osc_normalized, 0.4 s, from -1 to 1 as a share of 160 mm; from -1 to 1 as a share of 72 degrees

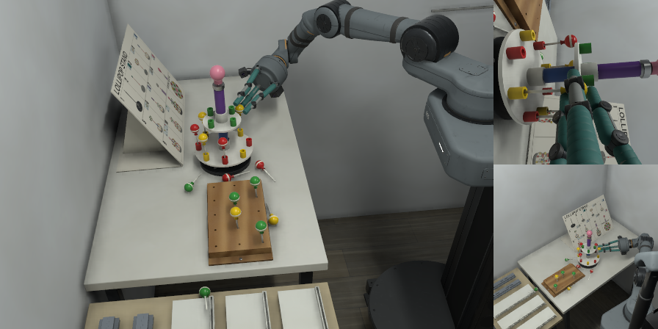R 626 -190 138, 47 87 -14, -47 38 80, 24. Base. Camera 522 1007 906, 6 -77 -63, -100 -4 -4

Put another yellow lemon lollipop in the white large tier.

[0.002, -0.001, -0.010, 0.000, 0.000, 0.000, 0.75, 0.000, 0.000, 0.000]
